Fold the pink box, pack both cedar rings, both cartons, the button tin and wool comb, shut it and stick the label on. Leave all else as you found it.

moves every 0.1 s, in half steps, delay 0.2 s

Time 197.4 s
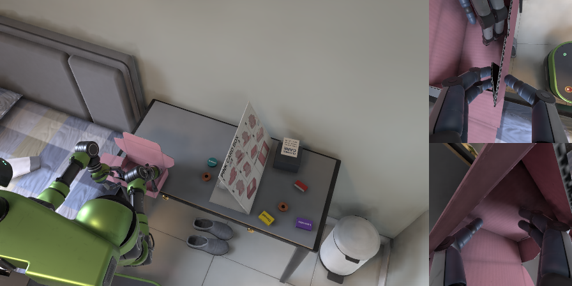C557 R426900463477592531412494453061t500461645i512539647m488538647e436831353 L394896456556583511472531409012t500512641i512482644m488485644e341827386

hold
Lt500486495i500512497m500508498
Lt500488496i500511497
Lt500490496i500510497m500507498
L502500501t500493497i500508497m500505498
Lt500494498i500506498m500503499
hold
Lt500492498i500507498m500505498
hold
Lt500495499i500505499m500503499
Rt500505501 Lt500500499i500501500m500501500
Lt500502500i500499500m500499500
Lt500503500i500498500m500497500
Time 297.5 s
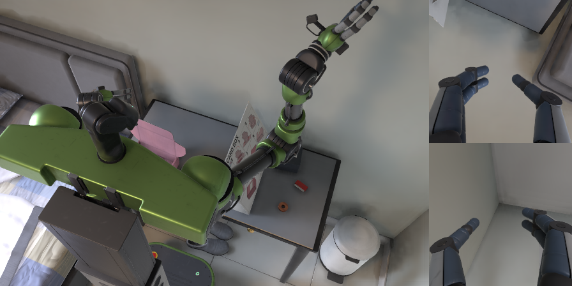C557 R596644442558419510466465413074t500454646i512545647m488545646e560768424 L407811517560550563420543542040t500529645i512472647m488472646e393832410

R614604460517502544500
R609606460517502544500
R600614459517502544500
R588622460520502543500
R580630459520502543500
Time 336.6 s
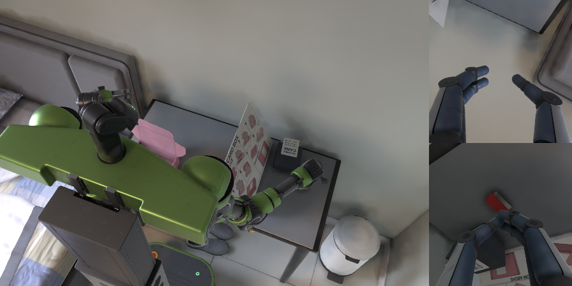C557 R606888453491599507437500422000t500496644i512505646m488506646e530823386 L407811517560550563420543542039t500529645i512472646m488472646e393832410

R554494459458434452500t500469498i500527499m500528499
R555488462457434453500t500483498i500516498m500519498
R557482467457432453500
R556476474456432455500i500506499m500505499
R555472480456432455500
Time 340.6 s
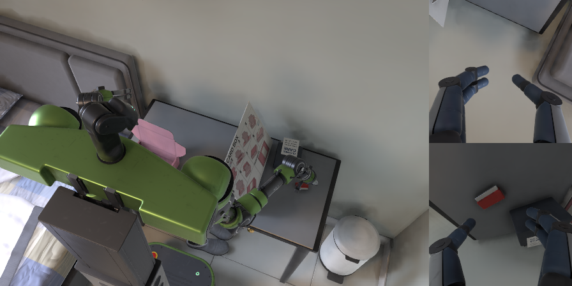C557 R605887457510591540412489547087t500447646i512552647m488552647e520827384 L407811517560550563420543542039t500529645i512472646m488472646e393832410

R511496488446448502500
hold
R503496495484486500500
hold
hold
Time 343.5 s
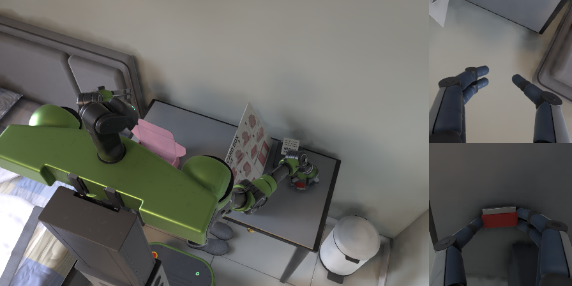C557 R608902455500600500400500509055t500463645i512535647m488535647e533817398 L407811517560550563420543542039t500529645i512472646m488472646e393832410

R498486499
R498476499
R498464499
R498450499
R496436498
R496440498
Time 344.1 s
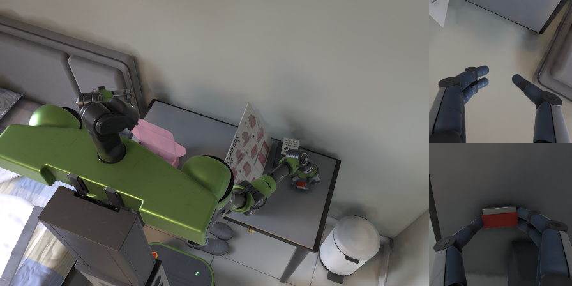C557 R608900455500600500400500509055t500463645i512535647m488535647e532818398 L407811517560550563420543542039t500529645i512472646m488472646e393832410

R498458499
hold
R499492497t500513498i500493499m500484497
hold
hold
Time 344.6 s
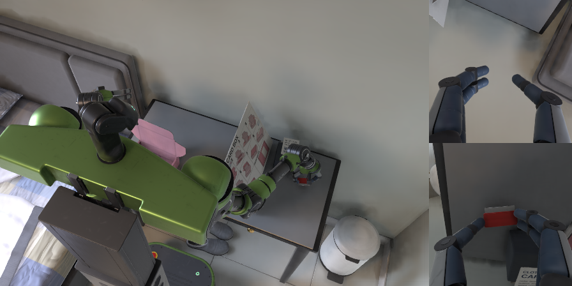C557 R608890455500600500400500509052t500465645i512531646m488536647e530819396 L407811517560550563420543542039t500529645i512472646m488472646e393832410

R499520497
R498540499
R498552499
R498552499
R498540499
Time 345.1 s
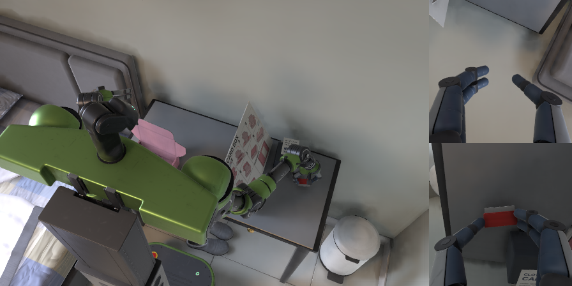C557 R608891455500600500400500509051t500465645i512531646m488536647e531819396 L407811517560550563420543542039t500529645i512472646m488472646e393832410

R498528499
R498516499
R497512496
hold
R497512496
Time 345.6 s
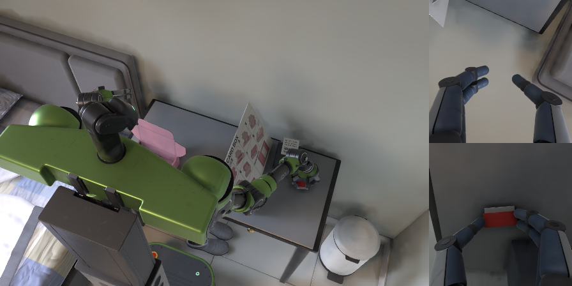C557 R608899455500600500400500508051t500465645i512531645m488535647e532817398 L407811517560550563420543542039t500529645i512472646m488472646e393832410

hold
hold
hold
R501500498500500500500
hold
hold
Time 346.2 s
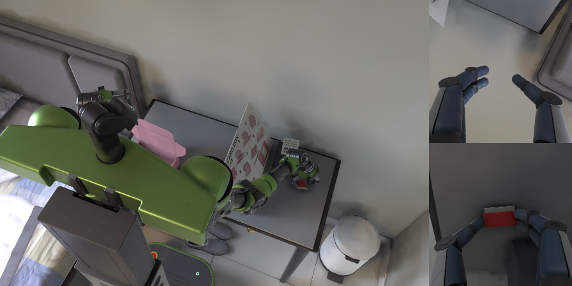C557 R608899456499600500400499508052t500464645i512531645m488535647e533817398 L407811517560550563420543542039t500529645i512472646m488472646e393832410

hold
hold
hold
R498498499500500500500
hold
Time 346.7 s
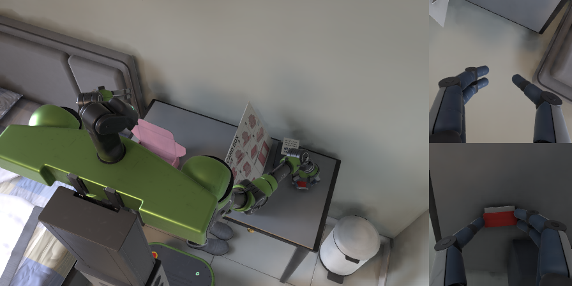C557 R608899456499600500400499508052t500464645i512531645m488536647e533817398 L407811517560550563420543542039t500529645i512472646m488472646e393832410

hold
Ri500495500m500484496
hold
hold
hold
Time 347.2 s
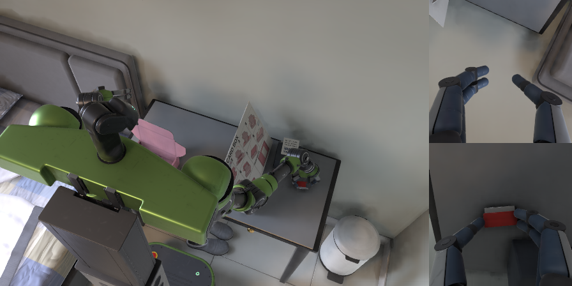C557 R608899456498600500400498508052t500464645i512531646m488536647e533817398 L407811517560550563420543542039t500529645i512472646m488472646e393832410

hold
Rt500509499i500497500m500489498
Rt500503500i500499500m500497500
Rt500499500i500501500m500501500
Rt500498500i500503500m500502500
Rt500497500i500504500m500503500
Rt500496500i500507500m500504500
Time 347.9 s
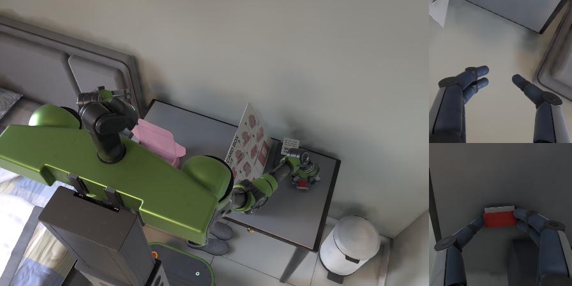C557 R608899456498600500400498508053t500463645i512531646m488537647e533817398 L407811517560550563420543542039t500529645i512472646m488472646e393832410

Rt500491500i500514501m500508500
Rt500493500i500511501m500506500
Ri500507500
hold
hold
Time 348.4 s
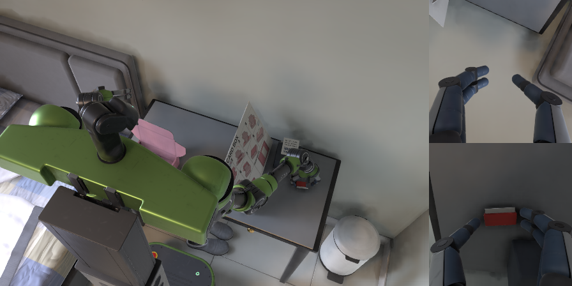C557 R608899456499600500400499508071t500455645i512543647m488544647e533817398 L407811517560550563420543542039t500529645i512472646m488472646e393832410

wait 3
R498498499501500498500
R500504500500502496500
R501508503500504496500
R502512505500506496500
R502512505
R501510503501504498500
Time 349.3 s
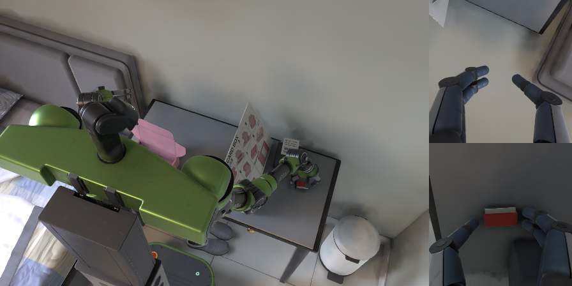C557 R608900456500600500400500510074t500454645i512545646m488545647e533817399 L407811517560550563420543542039t500529645i512472646m488472646e393832410

R500508500
hold
R498502499
hold
R498500499m500499500
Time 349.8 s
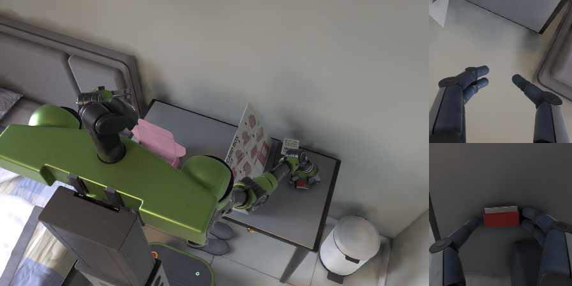C557 R609902457501600500401501512074t500454645i512545646m488546647e534815400 L407811517560550563420543542039t500529645i512472646m488472646e393832410

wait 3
R499480497
R497466496
R496464498
R496478498
hold
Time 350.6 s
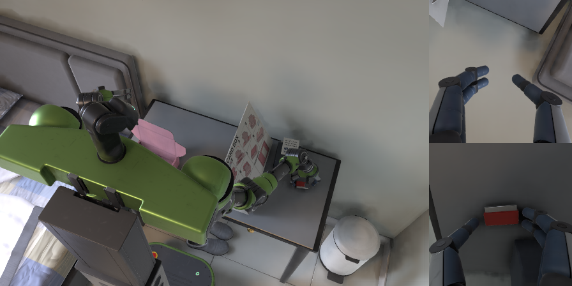C557 R609900457501600500401501512074t500454645i512545646m488545647e534816400 L408811517560550563420543542039t500529645i512472646m488472646e393832410

hold
hold
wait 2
Rm500501500
Rt500496501i500504501m500505501
Rt500486502i500514502m500514502
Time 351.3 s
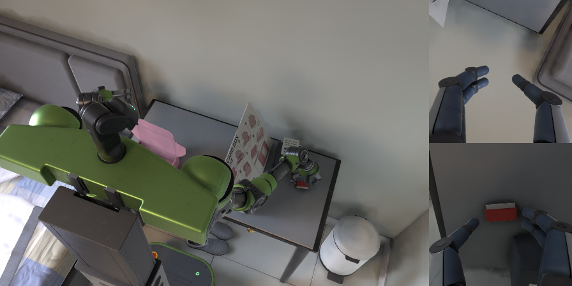C557 R609897457501600500401501512074t500454645i512545646m488545647e533817399 L407811517560550563420543542039t500529645i512472646m488472646e393832410

Rt500477501i500523501m500521501
Rt500478499i500523499m500520499
Rt500486499i500516498m500516498
Rt500492499
hold
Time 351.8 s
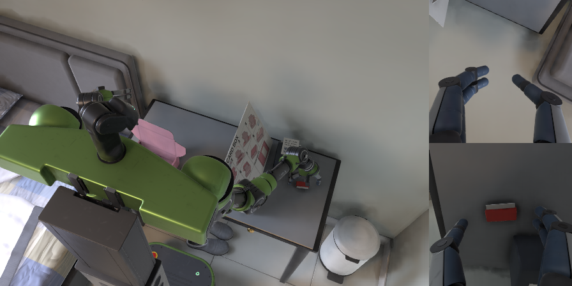C557 R609897457501600500401501512121t500430646i512569648m488567648e533817399 L407811517560550563420543542039t500529645i512472646m488472646e393832410

hold
Rt500504500i500496500m500496500
R499500497t500512500i500488500m500488500
R499502497i500488500m500488500
R499504497t500510499i500489499m500489499
R498504499t500510500i500489500m500489500
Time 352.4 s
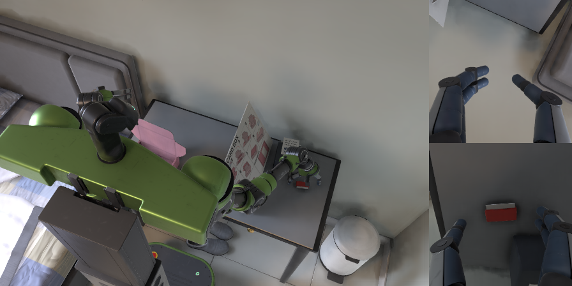C557 R609897457501600500401501512116t500433646i512566647m488565647e533817399 L407811517560550563420543542039t500529645i512472646m488472646e393832410

R498504499t500511500i500488500m500489500
Rt500511500i500489500m500489500
R498502499t500509500i500495500m500495500
R498502499t500504500i500496500m500496500
R498504499t500500499i500499500m500499500
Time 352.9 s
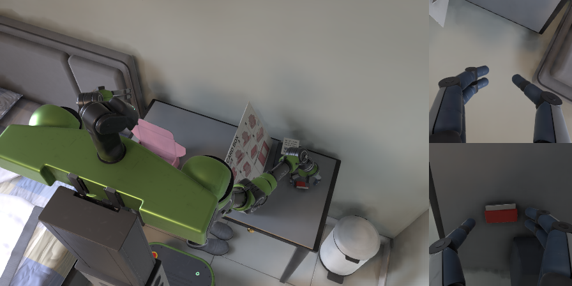C557 R609898457501600500401501512083t500448646i512549647m488549647e533817399 L407811517560550563420543542039t500529645i512472646m488472646e393832410

Rt500504500i500495500m500495500
R498504499499500502500t500502500i500499500m500499500
Rt500505500i500496500m500496500
R499504497t500500499i500501500m500501500
Rt500499500
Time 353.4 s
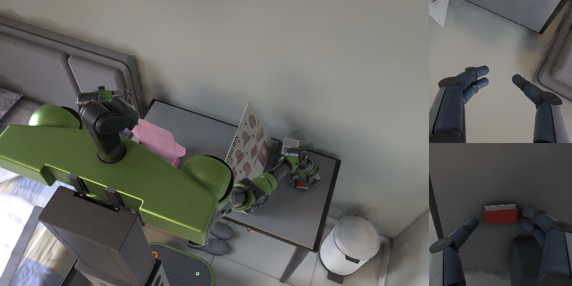C557 R608899457501600500401501512075t500453646i512545647m488545647e533816400 L407811517560550563420543542039t500529645i512472646m488472646e393832410

R499504497
hold
R498502499
R498500499
R498500499
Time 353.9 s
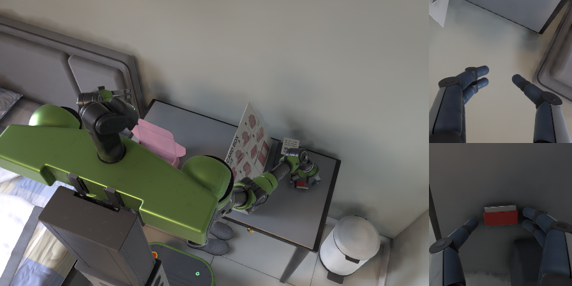C557 R609900457500600500401500512076t500452646i512546647m488546647e534816400 L407811517560550563420543542039t500529645i512472646m488472646e393832410

hold
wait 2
R498484499
R498466499
R496446498
R496438498
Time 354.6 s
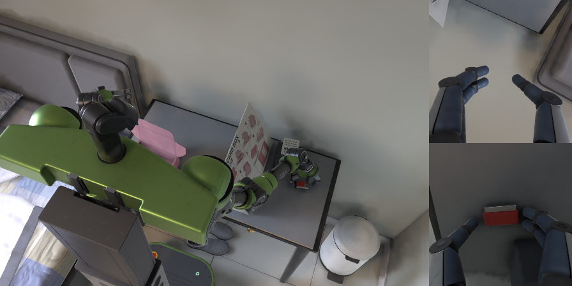C557 R609900457501600500401501512076t500452646i512546647m488546647e534816400 L407811517560550563420543542039t500529645i512472646m488472646e393832410

R497450496
hold
hold
hold
hold
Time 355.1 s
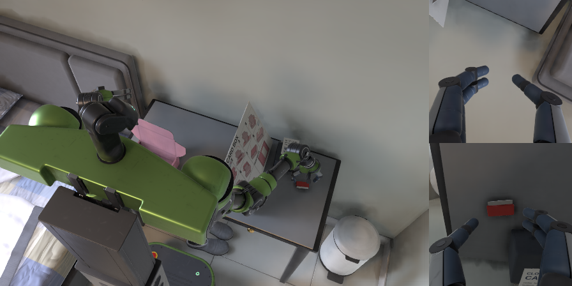C557 R608891457501600500401501512076t500452646i512546647m488546647e532818398 L407811517560550563420543542039t500529645i512472646m488472646e393832410

hold
Rt500496501i500504501m500504501
Rt500487502i500513502m500513502
Rt500479501i500520501m500520501
R498498499t500479500i500519500m500519500
Rt500486498i500515498m500516498
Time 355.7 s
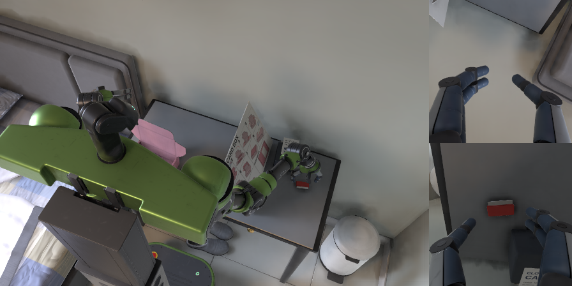C557 R608891457500600500401501512093t500444647i512554648m488555648e532818398 L407811517560550563420543542039t500529645i512472646m488472646e393832410

Rt500493498i500509498
Rt500497499i500505499
hold
R496500495503502499500t500504500i500496500m500496500
R481514473519518499500t500512500i500488500m500488500
R463528452537538500500i500488500
